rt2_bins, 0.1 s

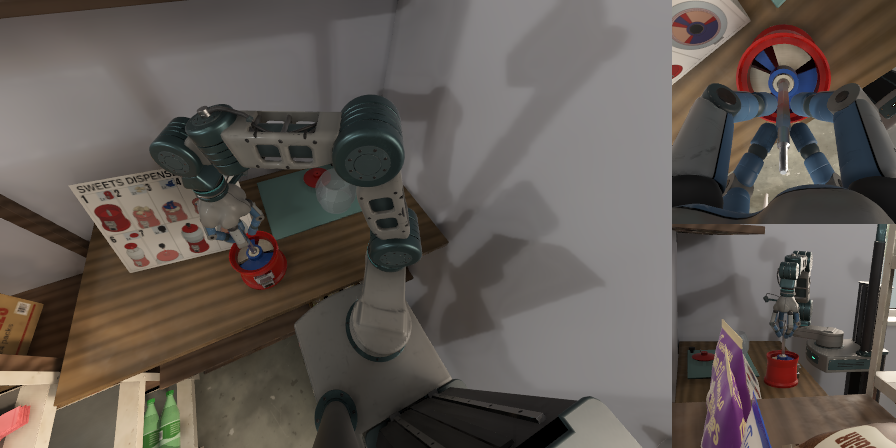R 375 238 218, 0 0 -100, -100 -9 0, 26, tips 0 -22 158, 22 0 157, 0 22 158, -22 0 157. Base. Camera 5 135 707, 51 -22 -83, -39 -92 0

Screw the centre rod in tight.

0 128 128 128 128 128 128 230 128 128 128 128 128 128 128 128 128 128 128 128 128 128 128
